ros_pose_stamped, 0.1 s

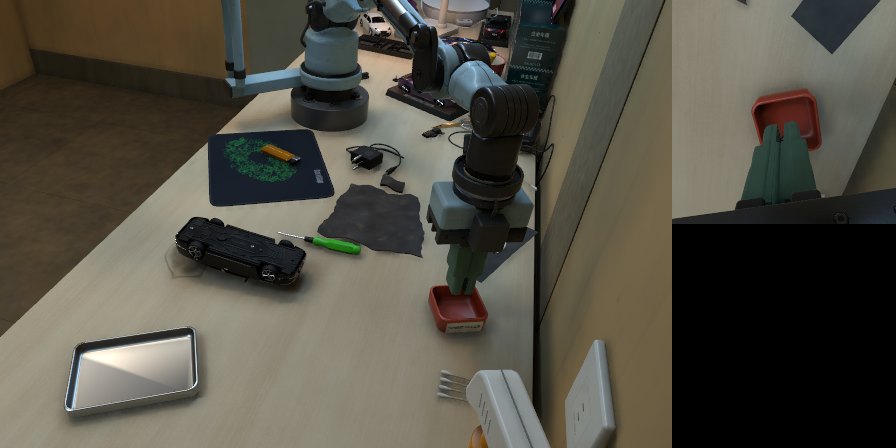R 565 -121 59, 0 -1 -100, 37 93 -1, 4. Camera 901 -485 484, -70 40 -60, 47 88 4
pose: {position: {x: 0.5645, y: -0.1211, z: 0.0587}, orientation: {x: -0.190, y: -0.982, z: 0.005, w: 0.001}}
gripper: {position: 0.0041}

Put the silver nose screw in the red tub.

pose: {position: {x: 0.5671, y: -0.1185, z: 0.0587}, orientation: {x: -0.188, y: -0.982, z: 0.004, w: -0.001}}
gripper: {position: 0.0049}
